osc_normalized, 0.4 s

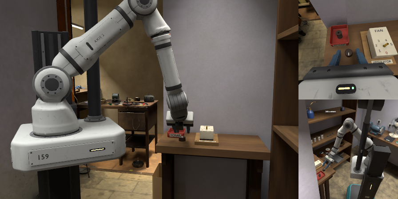R -21 524 53, -59 43 -69, 59 81 0, 47. Base. Camera 916 -9 323, -92 37 -12, 37 93 -1

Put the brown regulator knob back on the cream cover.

[-0.070, 0.050, -0.167, -0.007, -0.001, 0.000, 0.14, 0.000, 0.000, 0.000]
